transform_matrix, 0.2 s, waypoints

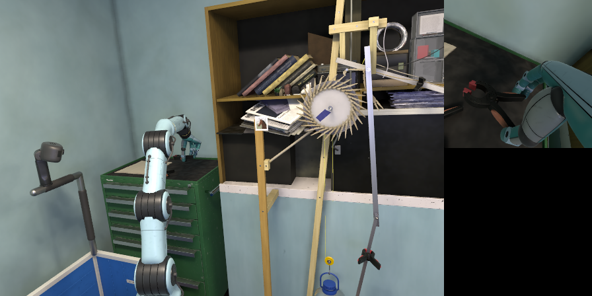R -9 755 1060, -18 1 -98, 11 99 -1, 65, tips 18 10 148, 29 91 149, 7 96 149, -12 51 67, -26 50 61. Camera 904 -791 1512, -40 89 -23, 92 39 -8
matrix: -0.978 0.109 -0.177 -0.009 0.108 0.994 0.013 0.755 0.178 -0.007 -0.984 1.060; gripper: 0.065; thumb: 0.018 0.010 0.148; index: 0.029 0.091 0.149; middle: 0.007 0.096 0.149; ring: -0.012 0.051 0.067; little: -0.026 0.050 0.061

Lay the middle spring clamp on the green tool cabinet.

matrix: -0.984 0.030 -0.178 -0.042 0.029 1.000 0.007 0.817 0.178 0.002 -0.984 1.047; gripper: 0.050; thumb: 0.020 0.046 0.142; index: 0.027 0.072 0.145; middle: 0.007 0.079 0.145; little: -0.025 0.049 0.061
